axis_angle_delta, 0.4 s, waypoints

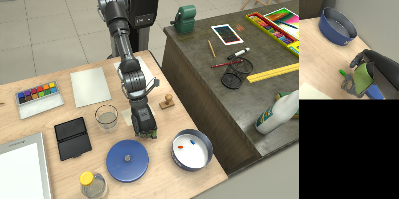R 678 -221 23, -1 0 -100, 100 -1 -1, 13, tips 18 31 98, 21 70 97, 6 50 70, -12 46 63, -26 44 58. Camera 941 -386 688, -49 29 -82, 41 91 8

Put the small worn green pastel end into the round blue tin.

position: 0.2 0.1 -2.9; rotation: 0.24 -0.97 -0.01 0.1; thumb: 0.1 0.0 0.0; index: 0.0 0.0 0.0; middle: 0.0 0.1 0.0; ring: 0.0 0.1 0.1; little: 0.0 0.0 0.0
